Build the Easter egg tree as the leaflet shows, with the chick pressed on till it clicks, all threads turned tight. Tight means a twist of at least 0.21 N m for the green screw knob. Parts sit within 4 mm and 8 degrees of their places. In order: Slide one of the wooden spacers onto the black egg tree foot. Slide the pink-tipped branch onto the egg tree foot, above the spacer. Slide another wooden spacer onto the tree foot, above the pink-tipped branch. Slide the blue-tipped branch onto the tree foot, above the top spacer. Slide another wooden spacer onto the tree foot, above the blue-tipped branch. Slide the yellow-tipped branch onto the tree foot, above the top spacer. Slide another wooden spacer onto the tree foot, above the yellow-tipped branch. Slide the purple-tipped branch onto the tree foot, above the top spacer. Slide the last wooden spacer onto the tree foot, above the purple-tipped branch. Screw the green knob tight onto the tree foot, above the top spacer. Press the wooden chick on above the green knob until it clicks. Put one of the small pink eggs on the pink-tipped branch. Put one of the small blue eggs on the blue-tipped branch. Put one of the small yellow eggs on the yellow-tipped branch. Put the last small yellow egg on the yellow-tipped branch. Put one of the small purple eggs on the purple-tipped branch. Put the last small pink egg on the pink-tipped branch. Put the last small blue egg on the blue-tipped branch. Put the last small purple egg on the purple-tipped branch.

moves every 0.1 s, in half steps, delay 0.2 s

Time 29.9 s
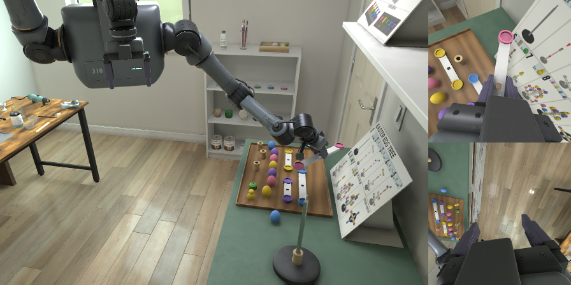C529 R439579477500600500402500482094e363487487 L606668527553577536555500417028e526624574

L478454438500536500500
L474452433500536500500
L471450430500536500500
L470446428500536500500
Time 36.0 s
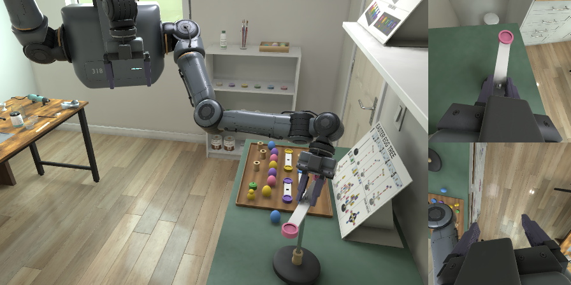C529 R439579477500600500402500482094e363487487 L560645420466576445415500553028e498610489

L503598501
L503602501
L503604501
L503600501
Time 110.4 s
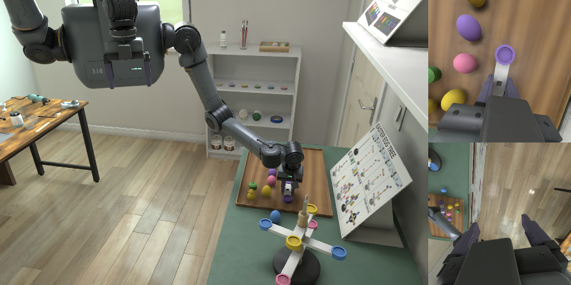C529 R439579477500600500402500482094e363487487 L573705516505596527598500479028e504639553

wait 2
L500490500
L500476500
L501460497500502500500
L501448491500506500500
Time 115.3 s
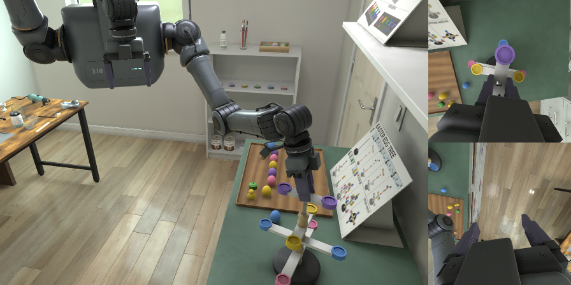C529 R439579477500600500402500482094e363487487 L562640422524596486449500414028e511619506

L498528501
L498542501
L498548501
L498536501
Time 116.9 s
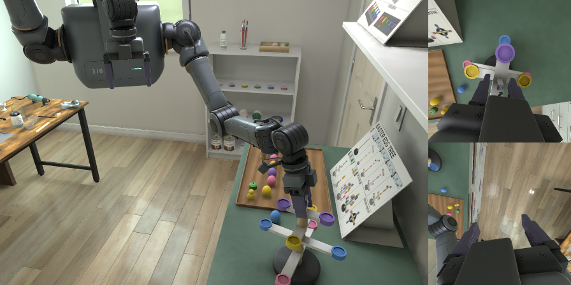C529 R439579477500600500402500482094e363487487 L560651422524596486449500414042e509623509

L477480552499492498500
L488488571499488496500
L502496589499484496500
L511502601498480494500
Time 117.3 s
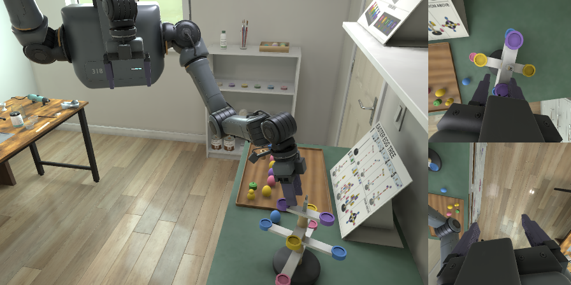C529 R439579477500600500402500482094e363488487 L555647434527595486454500411042e509629518

L514508604498476494500e502528589
L515514606500476494500e500522590
L512518605500474496500
L510520605500470496500
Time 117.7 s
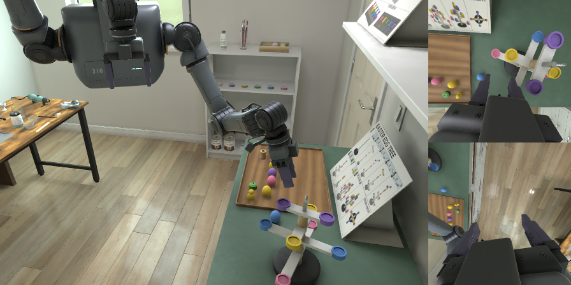C529 R439579477500600500402500482094e363487487 L558648456533594489470500405042e509635538

L505524603500468496500
L502528602499466498500
L500532603500464500500
L499534603502464499500
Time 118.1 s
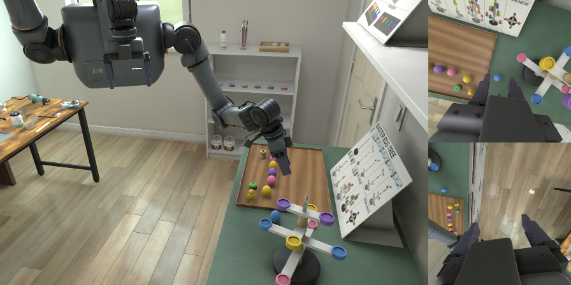C529 R439579477500600500402500482094e363487487 L559653479537593497494499400042e509636559

L499534603501464497500
L498534601501464497500
L496532602503466497500
L496532602502466495500
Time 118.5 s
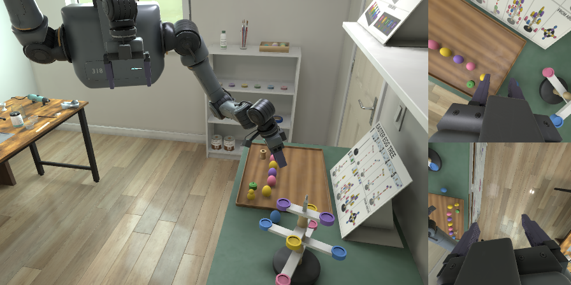C529 R439579477500600500402500482094e363487487 L559661502538592508522500402042e506634578

L499532605502466495500
L497532606504466494500
L497532604504466494500
L497532604504466494500
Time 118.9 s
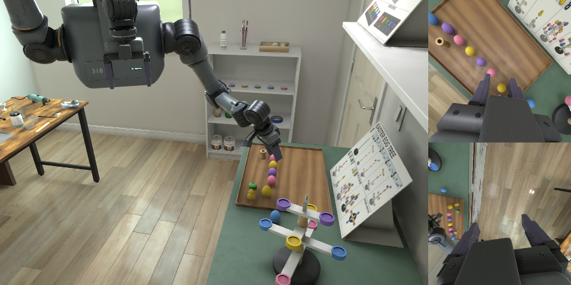C529 R439579477500600500402500482094e363487487 L559668526538590520546500411042e501628596

L494532603504466494500
L495532605504466494500
L495532605505466496500
L494532603505466496500
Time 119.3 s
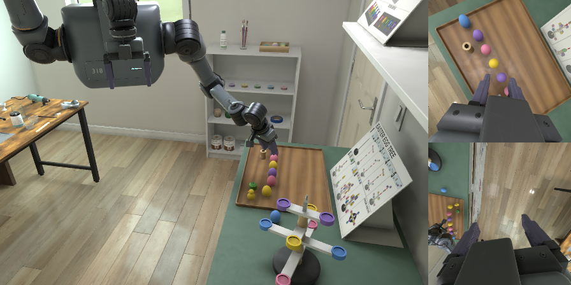C529 R439579477500600500402500482094e363487487 L558675549535588532568500427042e494622607

L493530595505470496500
L494526586506472498500
L497522570506476498500
L497518555503482497500
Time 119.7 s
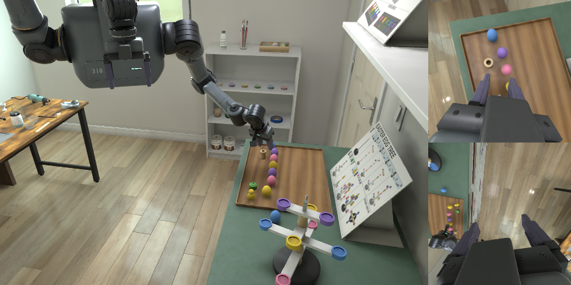C529 R439579477500600500402500482094e363487487 L556682571528586543584500445042e484620612

L497510537502488499500
L497506520502492499500
L501502508
hold
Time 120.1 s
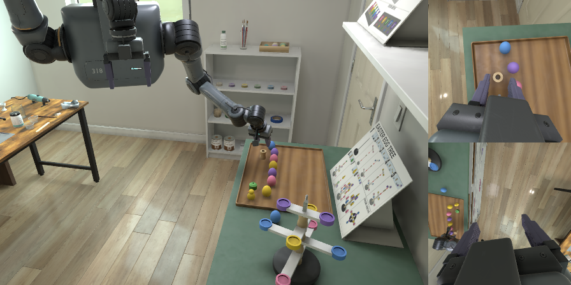C529 R439579477500600500402500482094e363487487 L556684579524585547589500454042e480620612

hold
hold
L503510501
L501524504
L503538507
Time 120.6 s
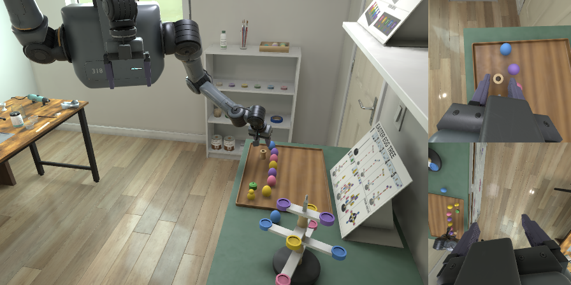C529 R439579477500600500402500482094e363487487 L556685580524585547589500454042e480620612

L504548509
L504550509
L505544507
L501530504
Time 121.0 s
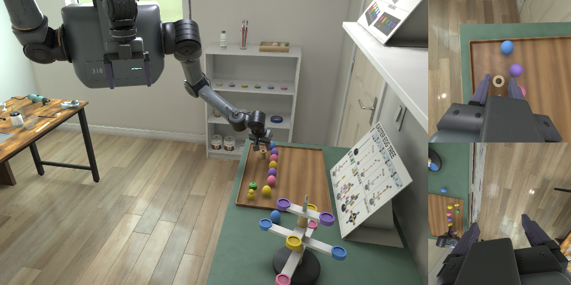C529 R439579477500600500402500482094e363487487 L557694582524585547589500455042e477625607

L501516502
L501508502
L500502500
hold
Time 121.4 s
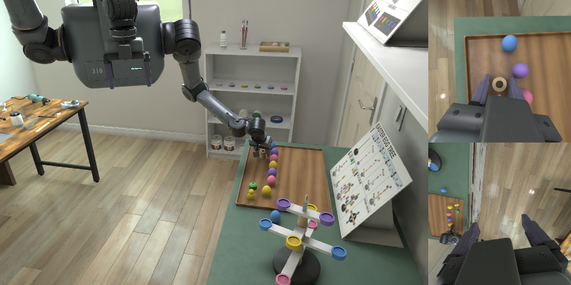C529 R439579477500600500402500482094e363487487 L557699582524585547589500454042e476627605

L500500500500500500472
hold
hold
hold
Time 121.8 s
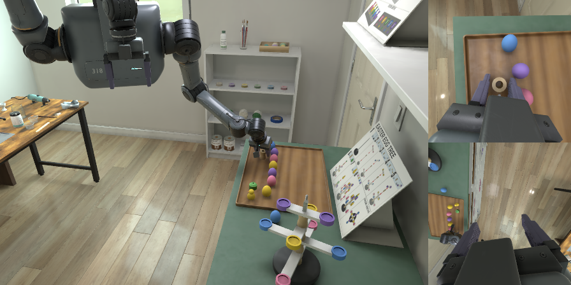C529 R439579477500600500402500482094e363487487 L557700582524585547589500454040e476627605

hold
hold
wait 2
L500490500
L500478500
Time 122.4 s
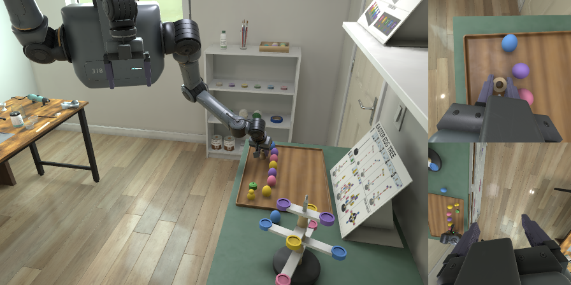C529 R439579477500600500402500482094e363487487 L557700582524585547589500454027e476627605

L500460496500502500500
L503446486500504500500
L504442466500512500500
L505448445500520500500
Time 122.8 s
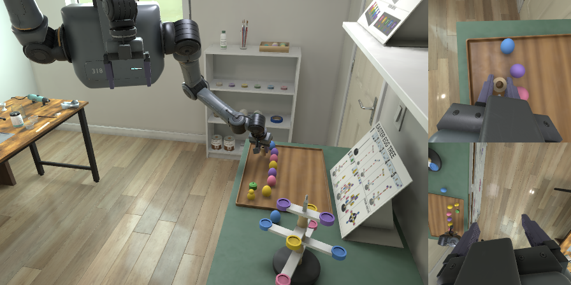C529 R439579477500600500402500482094e363487487 L557691581525585547588500453027e478623609

L505454423501526502500
L507458405501532502500
L508460398500534500500
L506462397500534500500
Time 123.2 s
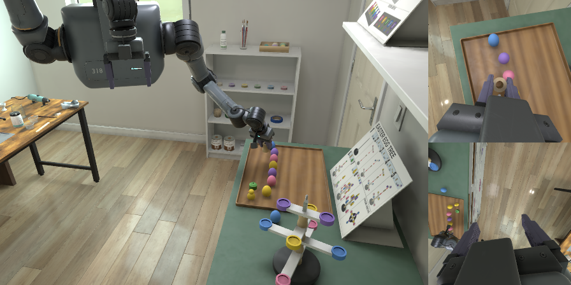C529 R439579477500600500402500482094e363487487 L558681565534585541577500436027e491618613

L506462397498536501500
L506462397498536501500
L506462397500534500500
L508460397500534500500
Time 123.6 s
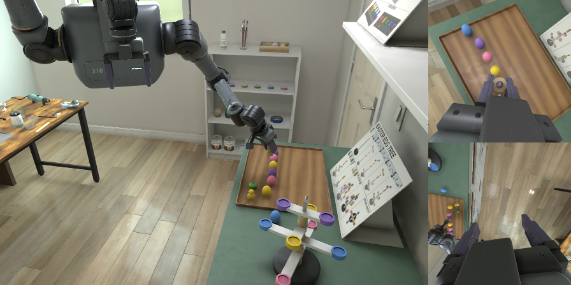C529 R439579477500600500402500482094e363487487 L560672542544585530557500418027e505617607

L505460395498536501500
L503460396498536501500
L504460398500534500500
L506460397500534500500
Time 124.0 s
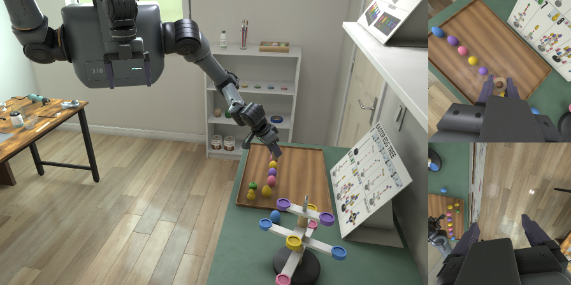C529 R439579477500600500402500482094e363487487 L561663519550585517533500406027e515620596

L504462398500536500500
L503462396500536500500
L503460396498534501500
L503460396498534501500
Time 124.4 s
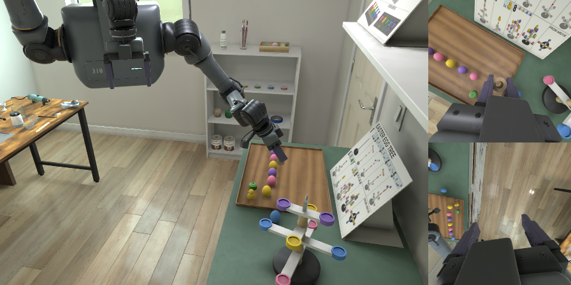C529 R439579477500600500402500482094e363487487 L561655498553585506510501400027e518625584

L501462397500536500500
L503460396500536500500
L501460397498536501500
L501460397498536501500
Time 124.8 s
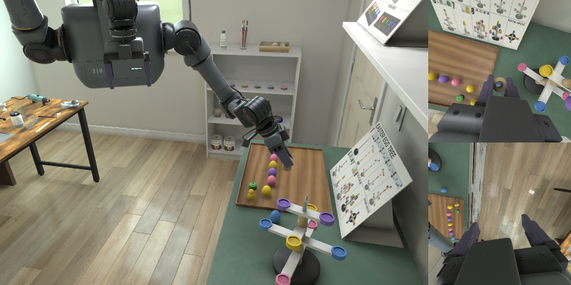C529 R439579477500600500402500482094e363487487 L562647475552585492483501401027e518631565

L501462397500534500500
L501460397499534498500
L500460397499536498500
L500462399500534500500
